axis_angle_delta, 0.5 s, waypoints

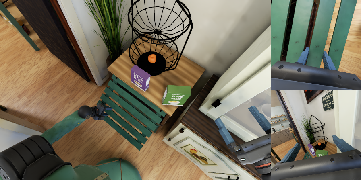R 573 -174 1256, 53 84 -7, 84 -53 -2, 110. L 436 355 584, 58 -28 -77, -80 0 -60, 44. Camera 278 -24 1731, 33 27 -91, 63 -78 0

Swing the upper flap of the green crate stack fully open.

right position: 0.0 0.0 0.0
left position: -4.3 0.0 9.7; rotation: 0.00 1.00 0.00 21.0; gripper: 3.4
